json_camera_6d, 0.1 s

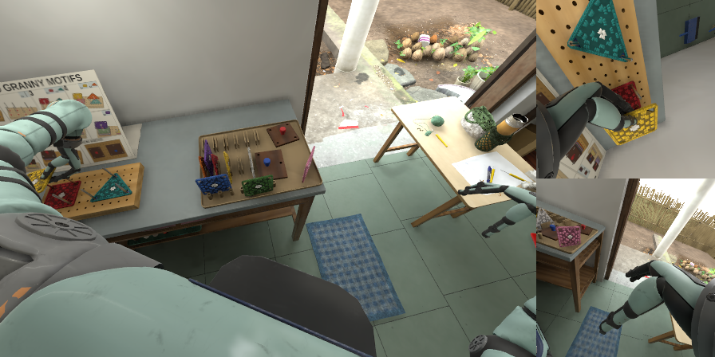R 462 74 458, -40 48 78, 0 -85 52, 81, tips 13 -10 103, 18 89 104, 3 90 105. L -638 -2 597, -72 66 -21, -18 -48 -86, 2, tips 12 -32 105, 18 -46 106, 3 -47 105. Base. Head 20 54. Camera 618, -3 -52 -85
{"right": {"position": [0.462, 0.074, 0.458], "rotation": [-0.917, -0.211, -0.340, 0.002, -0.852, 0.524], "gripper": 0.081, "thumb": [0.013, -0.010, 0.103], "index": [0.018, 0.089, 0.104], "middle": [0.003, 0.090, 0.105]}, "left": {"position": [-0.638, -0.002, 0.597], "rotation": [0.668, 0.580, -0.467, -0.184, -0.479, -0.858], "gripper": 0.002, "thumb": [0.012, -0.032, 0.105], "index": [0.018, -0.046, 0.106], "middle": [0.003, -0.047, 0.105]}, "base": [0.000, 0.000, 0.000], "head": [0.347, 0.941]}

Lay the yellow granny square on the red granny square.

{"right": {"position": [0.462, 0.074, 0.458], "rotation": [-0.916, -0.211, -0.341, 0.001, -0.852, 0.524], "gripper": 0.081, "thumb": [0.013, -0.010, 0.103], "index": [0.018, 0.089, 0.104], "middle": [0.003, 0.090, 0.105]}, "left": {"position": [-0.638, 0.001, 0.601], "rotation": [0.661, 0.583, -0.472, -0.180, -0.488, -0.854], "gripper": 0.000, "thumb": [0.014, -0.042, 0.102], "index": [0.017, -0.039, 0.103], "middle": [0.003, -0.045, 0.104]}, "base": [0.000, 0.000, 0.000], "head": [0.347, 0.941]}
